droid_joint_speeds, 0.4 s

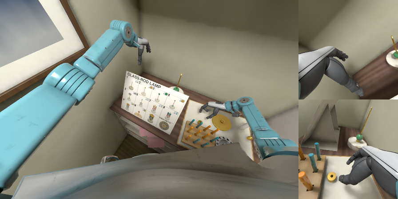R joints 7 39 10 59 84 -77 -57, 358 -435 72, -20 39 -90, 88 47 0, 26, tips 15 18 125, 15 75 126, 7 43 75. L joints 76 -7 -48 40 47 -57 0, 655 -57 356, 10 -11 -99, -80 58 -15, 96, tips 15 12 123, 21 -106 124, 4 -106 125. Torso joints 455. Base. Camera 99 -10 701, 57 -8 -82, -14 -99 0

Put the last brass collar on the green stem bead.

[-0.07, -0.01, 0.03, -0.04, 0.03, 0.00, -0.14, 0.73, 0.000, 0.000, 0.000, 0.000, 0.000, 0.000, 0.000, 0.000, 0.000, 0.00, 0.00, 0.00, 0.01, 0.00, 0.00, 0.01, 0.00, 0.000, 0.000, 0.000, 0.000, 0.000, 0.000, 0.000, 0.000, 0.000, 0.000, 0.000, 0.000, 0.000]
